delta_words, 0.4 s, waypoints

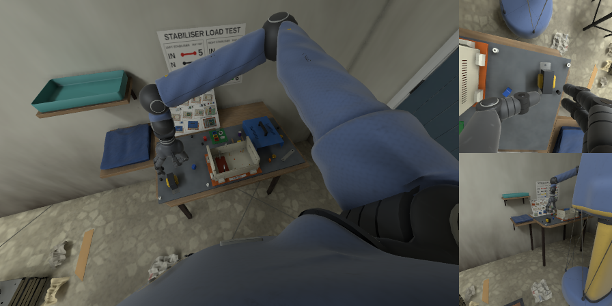R -264 635 399, -10 99 -5, -90 -11 -41, 43, tips 0 -3 164, 15 62 179, -15 63 178. Base. Head -17 53. Camera 1580, 0 80 60, 100 0 0

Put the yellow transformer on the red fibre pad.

R left 22 down 69 near 9 ccw 1t500500500i500500500m500500501 B500500500
